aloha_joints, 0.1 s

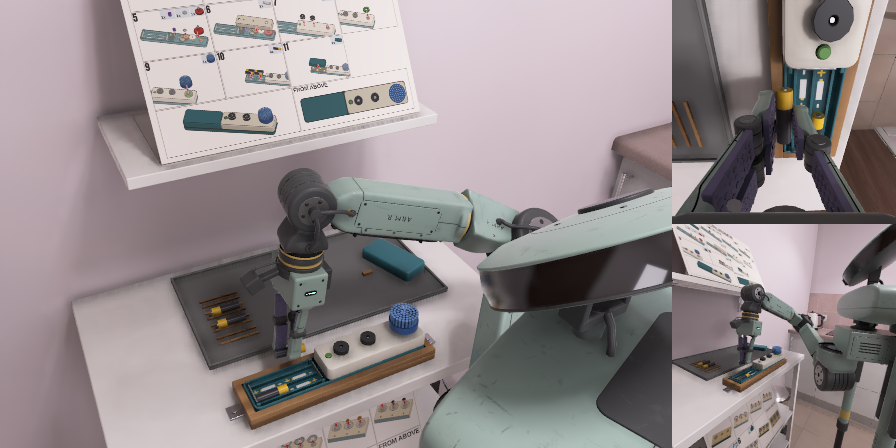R joints 72 110 -56 120 -51 99 -10, 556 6 930, 1 14 -99, -94 34 4, 13. Torso joints 494. Base. Camera 38 475 1611, 56 -62 -55, -73 -68 1
[1.262, 1.919, -0.983, 2.101, -0.889, 1.723, -0.171, 0.11, 0.494, 0.000, 0.000, 0.000]

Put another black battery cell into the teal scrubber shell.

[1.226, 1.989, -1.001, 2.130, -0.801, 1.779, -0.104, 0.08, 0.494, 0.000, 0.000, 0.000]
